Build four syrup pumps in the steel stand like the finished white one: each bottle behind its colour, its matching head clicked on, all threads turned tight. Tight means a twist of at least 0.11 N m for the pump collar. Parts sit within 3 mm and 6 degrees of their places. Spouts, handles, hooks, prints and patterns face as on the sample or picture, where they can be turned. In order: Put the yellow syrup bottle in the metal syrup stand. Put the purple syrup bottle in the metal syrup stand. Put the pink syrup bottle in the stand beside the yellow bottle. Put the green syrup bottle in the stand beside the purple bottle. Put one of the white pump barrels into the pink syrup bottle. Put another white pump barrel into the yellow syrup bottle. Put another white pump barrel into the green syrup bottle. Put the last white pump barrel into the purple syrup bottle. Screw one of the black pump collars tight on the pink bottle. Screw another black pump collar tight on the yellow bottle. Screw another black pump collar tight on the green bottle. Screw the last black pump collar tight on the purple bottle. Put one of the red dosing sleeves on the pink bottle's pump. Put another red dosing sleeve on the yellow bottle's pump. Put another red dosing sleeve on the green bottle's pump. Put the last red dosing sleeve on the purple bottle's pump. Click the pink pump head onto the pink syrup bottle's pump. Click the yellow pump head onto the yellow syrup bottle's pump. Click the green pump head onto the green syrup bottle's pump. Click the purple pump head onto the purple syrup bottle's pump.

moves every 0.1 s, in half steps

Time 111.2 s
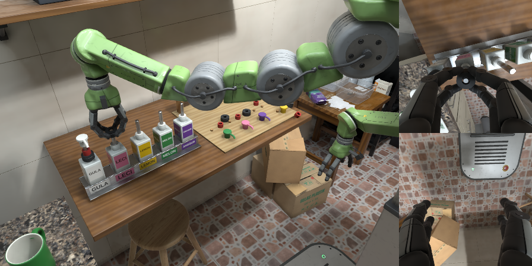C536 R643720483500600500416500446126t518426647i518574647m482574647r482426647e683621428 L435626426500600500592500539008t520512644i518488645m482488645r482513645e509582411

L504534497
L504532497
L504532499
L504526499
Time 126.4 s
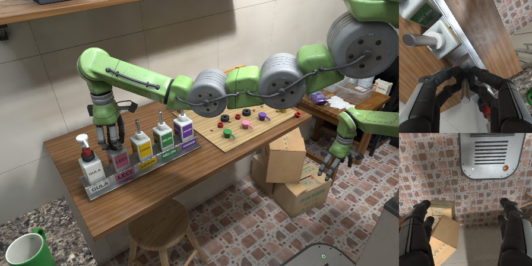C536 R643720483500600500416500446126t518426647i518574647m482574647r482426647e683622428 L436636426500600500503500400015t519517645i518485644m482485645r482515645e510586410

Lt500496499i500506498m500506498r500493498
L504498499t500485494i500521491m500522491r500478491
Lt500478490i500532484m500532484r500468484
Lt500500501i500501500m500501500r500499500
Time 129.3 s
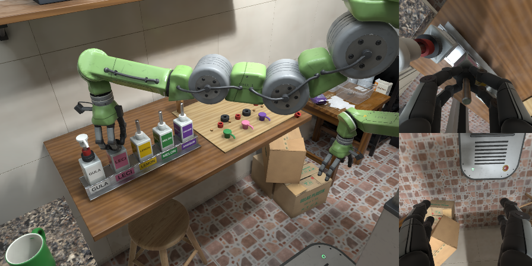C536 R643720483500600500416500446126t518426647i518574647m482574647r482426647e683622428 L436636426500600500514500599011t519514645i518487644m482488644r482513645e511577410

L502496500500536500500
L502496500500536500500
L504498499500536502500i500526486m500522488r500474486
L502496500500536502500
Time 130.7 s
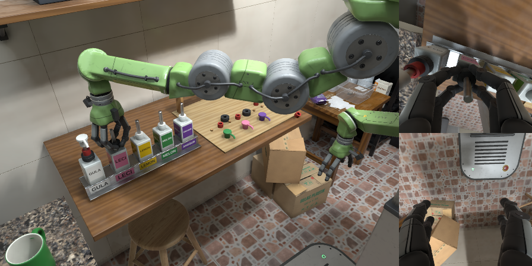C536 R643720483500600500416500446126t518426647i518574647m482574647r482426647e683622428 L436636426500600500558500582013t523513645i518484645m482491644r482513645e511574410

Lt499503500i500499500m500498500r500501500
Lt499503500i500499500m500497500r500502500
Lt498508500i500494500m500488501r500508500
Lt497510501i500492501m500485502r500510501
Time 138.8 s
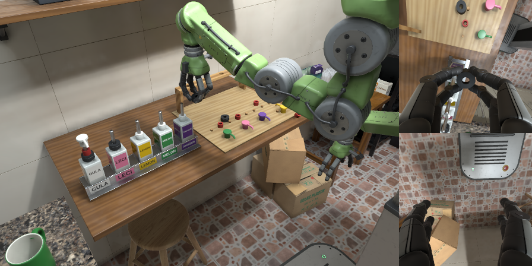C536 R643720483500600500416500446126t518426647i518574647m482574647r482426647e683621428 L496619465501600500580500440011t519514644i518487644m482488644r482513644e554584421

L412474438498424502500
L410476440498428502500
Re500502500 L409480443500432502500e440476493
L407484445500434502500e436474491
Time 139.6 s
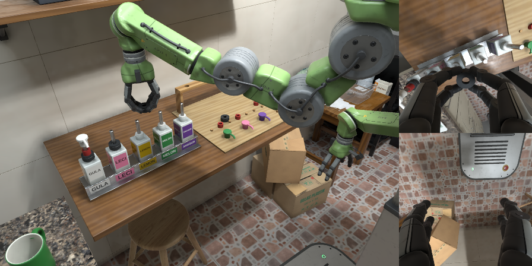C536 R643720483500600500416500446126t518426647i518574647m482574647r482426647e684622428 L457614442502600500596498526011t519514644i518487644m482488644r482513644e527575417

L454520472498480502500
L476524485501492504500
L493516497
L502504500500500502500
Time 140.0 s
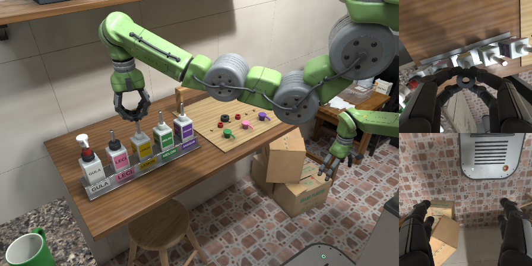C536 R643720483500600500416500446126t518426647i518574647m482574647r482426647e684622428 L451618439501600501595499532011t519514644i518487644m482488644r482513644e521579416

hold
hold
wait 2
L502498500
L502498500
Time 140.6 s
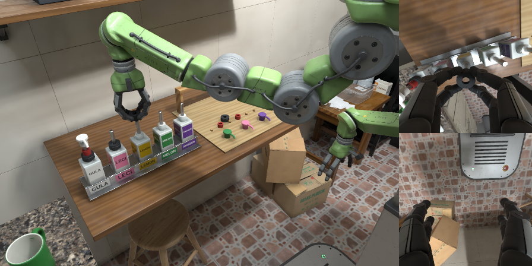C536 R643720483500600500416500446126t518426647i518574647m482574647r482426647e684622428 L451618439501600500595499532011t519514644i518487644m482488644r482513644e521579416

hold
hold
L506500499498500502500
L510504499
hold
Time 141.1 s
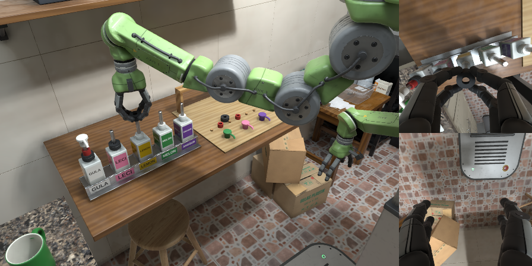C536 R643720483500600500416500446126t518426647i518574647m482574647r482426647e684622428 L452619439500600500595500532011t519514644i518487644m482488644r482513644e522580416

L506502499
L504506499
L502518500
L502526498
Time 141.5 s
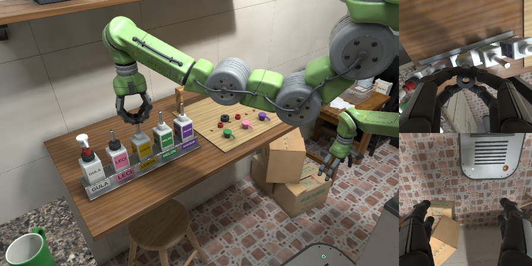C536 R643720483500600500416500446126t518426647i518574647m482574647r482426647e684622428 L452622439500600500595500533011t519514644i518487644m482488644r482513644e522582416

L502530498
L504532497i501525487m501524487r501474486
L504534499
L504534497
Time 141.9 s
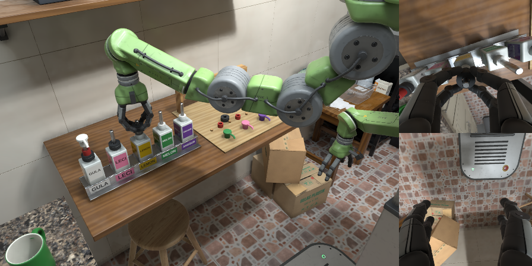C536 R643720483500600500416500446126t518426647i518574647m482574647r482426647e684622428 L452629439500600499595500532011t519514644i518487644m482488644r482513644e523587416

L502530500
L502526498
L504518499
L504510499
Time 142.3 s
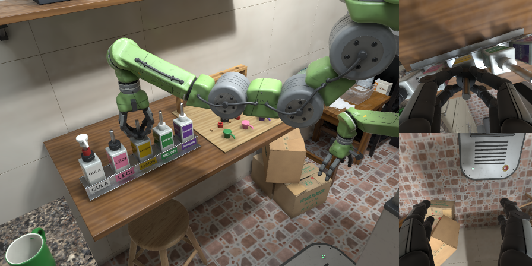C536 R643720483500600500416500446126t518426647i518574647m482574647r482426647e684622428 L452635438500600500595500533011t519514644i518487644m482488644r482513644e523591415

hold
hold
L504500499500522500500i501525487m501524487r501475486
L502500500500548500500i501525487m501524487r501475486e502490500
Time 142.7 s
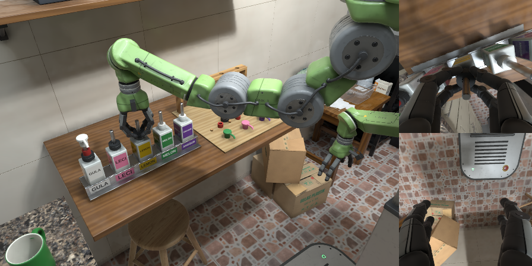C536 R643720483500600500416500446126t518426647i518574647m482574647r482426647e684622428 L452635439500600500596500527011t519514644i518487644m482488644r482513644e523591415

L502500500500576500500i501525487m501524488r501474487
L504500499500598500500t499486494i501525487m501524488r501474487
Re500502500 L504500499500608500500i501525487m501524488r501474487e506480499
L504500499500612500500i501525487m501524488r501474487
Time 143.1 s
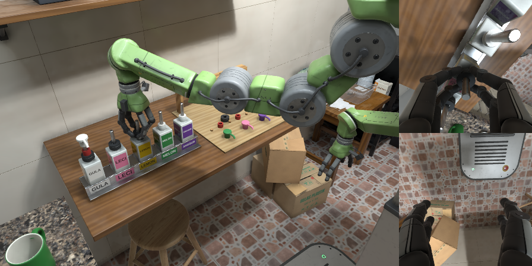C536 R643720483500600500416500446126t518426647i518574647m482574647r482426647e683621428 L452635439500600500588500453011t519514645i518487644m482488644r482513645e524588415

L504500499500612500500i501525487m501524487r501474486
L504500497500612500500i501525487m501524487r501474486
L502500498500612500500i501525487m501524487r501474486
L502500500498612500500i501525487m501524487r501474486
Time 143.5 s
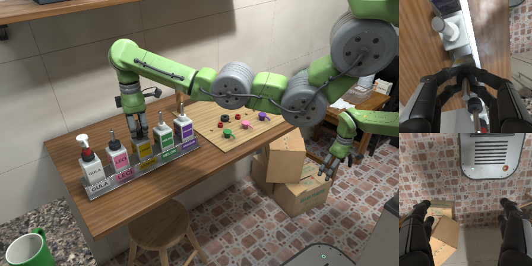C536 R643720483500600500416500446126t518426647i518574647m482574647r482426647e683621428 L452635439499600500526500403011t519514645i518487644m482488644r482513644e525584415

L502500500498612500500i501525487m501524487r501474486
L504500499500612500500i501525487m501524487r501474486
L504500497500610500500i501525487m501523487r501474486e500498500
L502500498500610500500i501525487m501523487r501474486
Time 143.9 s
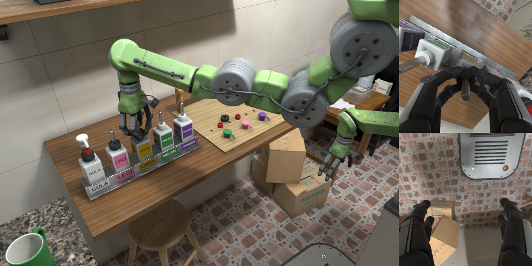C536 R643720483500600500416500446126t518426647i518574647m482574647r482426647e683622428 L452635439499600500448500415011t519514645i518487644m482488644r482513644e525581415

L502500498498612500500i501525487m501523487r501474486e500500500
L502500498498612500500i501525487m501523488r501474486e500504500
L502500500500612500500i501525487m501523488r501474486
Re500498500 L502500498500612500500i501525487m501523488r501474486e498502500
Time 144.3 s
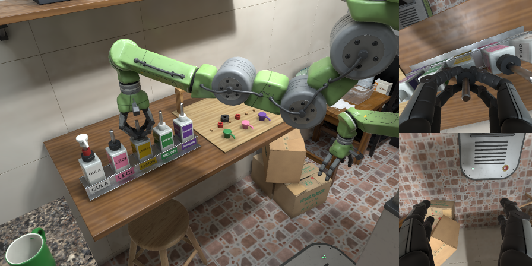C536 R643720483500600500416500446126t518426647i518574647m482574647r482426647e684622427 L452635439499600500402499480011t519514645i518487644m482488644r482513644e525581415

L502500498500612500500i501525487m501523488r501474486
Re500498500 L502500498500612500500i502525487m502523488r501474486e498506500
L502500500498610500500i502525487m502523488r502474486
Re500498500 L502500500498610500500i502525487m502523488r502474486e500504502
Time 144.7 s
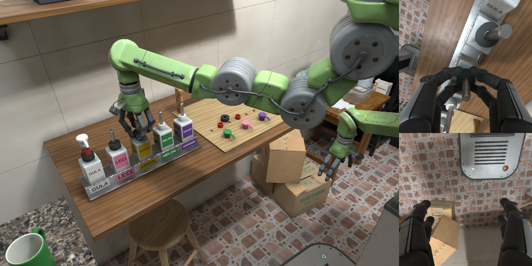C536 R643720483500600500416500446126t518426647i518574647m482574647r482426647e684622428 L452635439500600499418500558011t519514645i518487644m482488644r482513644e525581415

Re500496500 L502500500500612500500i502525487m502523488r502474486e500506500
L502500498500612500500i502525487m502523488r502474486
Re500498500 L502500498500612500500i502525487m502523488r502474486e500500500
L502500498500612500500i502525487m502523488r502474486
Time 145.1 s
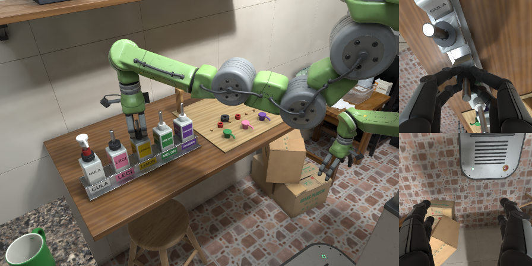C536 R643720483500600500416500446126t518426647i518574647m482574647r482426647e683621428 L452635438500600500486500599011t519514645i518487644m482488644r482513644e525581415

L502500500500612500500i502525487m502523488r502474486
L502500500500608500500i502525487m502523488r502474486
L502500500500586500500i502525487m502523488r502474486
L502500500500560502500i502525487m502523488r502474486
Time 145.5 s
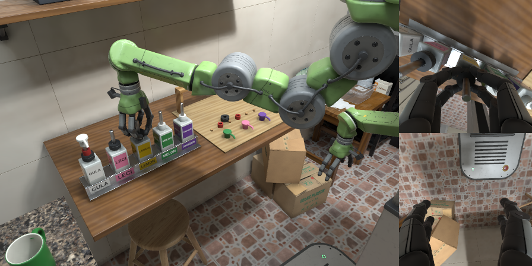C536 R643720483500600500416500446126t518426647i518574647m482574647r482426647e683621428 L452635438500600500553500585011t519514645i518487644m482488644r482513644e525578415

L502500500500532502500i502525487m502523488r502474486
Li502525487m502523488r502474487
Li502525487m502523488r502474487
Li502525487m502523488r502474487
L502500500500498500500t499489495i501519490m501518491r501480490
Lt500496499i500507498m500506498r501493498
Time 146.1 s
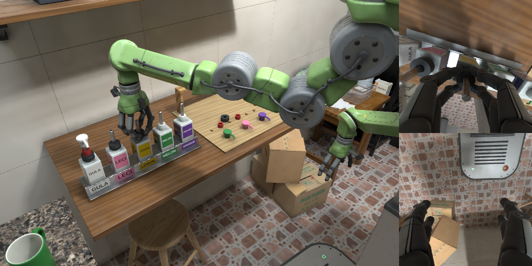C536 R643720483500600500416500446126t518426647i518574647m482574647r482426647e683621428 L452635438500600500560500580011t519514645i518487644m482488644r482513644e526577415

Lt500501500i500499500m500499500r500501500
Lt500501500i500499500m500499500r500501500
Lt500502500i500499500m500499500r500501500
Lr500501500
L502500500500496500500t500502500i500498500m500499500r500502500
Re500498500 L502500500500478500500t500504500i500497500m500497500r500503500e498516500
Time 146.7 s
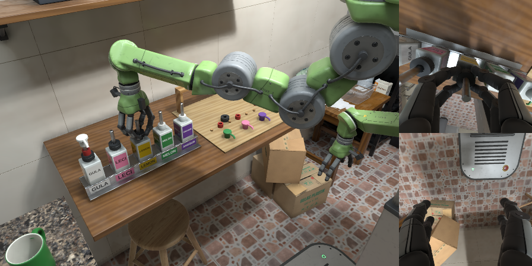C536 R643720483500600500416500446126t518426647i518574647m482574647r482426647e683621428 L452635438500600500558500581017t519517645i518484645m482485644r482516645e525578415

L502498500500454500500i500496500m500497500r500503500
L504498499500426502500t500501500i500498500r500503500
L504496499500406502500r500501500
L504498499500396500500m500501500
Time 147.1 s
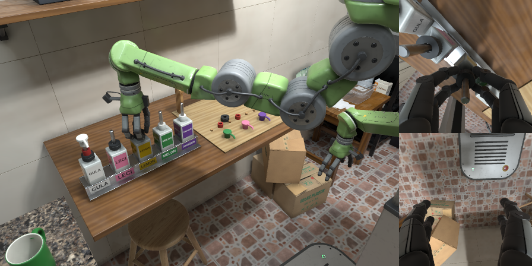C536 R643720483500600500416500446126t518426647i518574647m482574647r482426647e683621428 L452636439499600500505500600022t519519645i518481645m482482645r482519645e525582415

L502496500500394500500t500501500i500499500m500498500r500501500
L502498500500394500500t499502501i500497501m500496501r500503501
L502498500500394502500
L504498499500394502500t499502501m500497501
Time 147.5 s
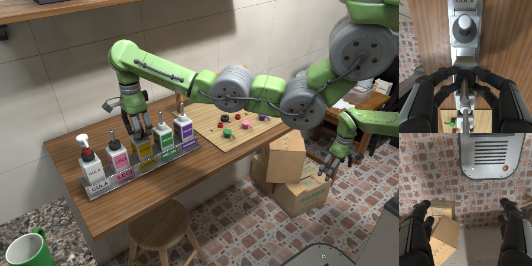C536 R643720483500600500416500446126t518426647i518574647m482574647r482426647e683621428 L452636439499600500441500581025t519521646i518479645m482480645r482521646e525586415

L504498499500394500500t500502501i500498501m500498501r500502501
L504498499500394500500i500498501m500498501
L502498500500394500500
L502498500500394500500t500501500
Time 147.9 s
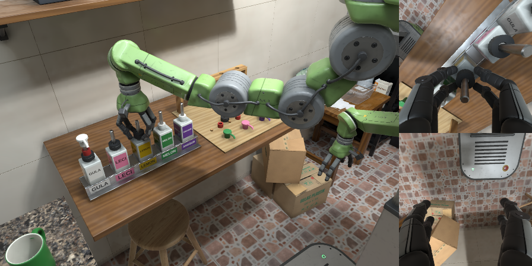C536 R643720483500600500416500446126t518426647i518574647m482574647r482426647e683621428 L452636439500600499400500506029t519523647i518477646m482477646r482523646e524590415

L502496500500396502500r500501500
L504498497500394502500
L504498499502394500500
L504498499502394500500
